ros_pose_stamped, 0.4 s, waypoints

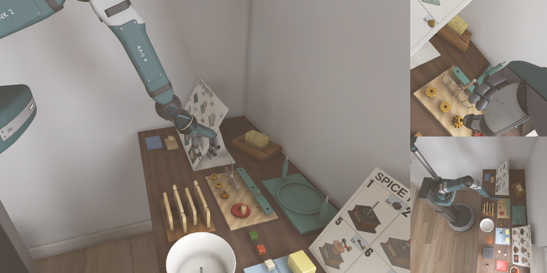R 626 98 954, 1 -4 -100, 98 20 0, 16, tips 15 31 124, 24 63 125, 7 63 125. Base. Camera 473 -629 1456, 18 85 -50, 98 -22 -2
pose: {position: {x: 0.6265, y: 0.0982, z: 0.9543}, orientation: {x: 0.631, y: 0.776, z: -0.013, w: 0.017}}
gripper: {position: 0.0164}
thumb: {thumb_x: 0.0150, thumb_y: 0.0312, thumb_z: 0.1242}
index: {index_x: 0.0238, index_y: 0.0628, index_z: 0.1251}
middle: {middle_x: 0.0066, middle_y: 0.0625, middle_z: 0.1252}
base: {forward: 0.0000, left: 0.0000, turn_left: 0.000}

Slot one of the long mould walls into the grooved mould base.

pose: {position: {x: 0.6268, y: 0.0981, z: 0.9542}, orientation: {x: 0.631, y: 0.776, z: -0.013, w: 0.017}}
thumb: {thumb_x: 0.0147, thumb_y: 0.0312, thumb_z: 0.1242}
index: {index_x: 0.0239, index_y: 0.0628, index_z: 0.1250}
middle: {middle_x: 0.0068, middle_y: 0.0625, middle_z: 0.1256}
base: {forward: -0.0689, left: 0.0001, turn_left: -0.004}
